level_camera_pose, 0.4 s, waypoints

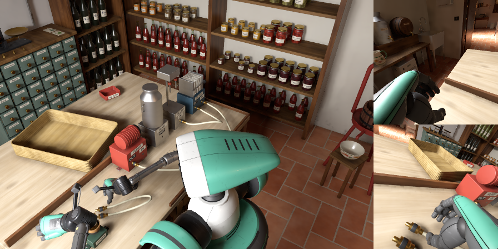R -354 1116 906, -28 96 -4, -39 -8 92, 31, tips 15 24 124, 21 70 125, 4 70 126, -12 71 121, -28 72 109. L -475 973 672, -27 84 47, 95 14 28, 32, tips 15 -23 125, 21 -70 125, 4 -70 125, -12 -70 122, -27 -73 109. Base. Camera 1192, 0 61 79, 100 0 0
R412779477472596496461492592031t500500500i500500500m500500500r500500500l500500500 L381743418473584547595514528032t500500500i500500500m500500500r500500500l500500500 B500500500

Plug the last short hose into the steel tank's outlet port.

R410785474472596496461492592032m500501500l501500499
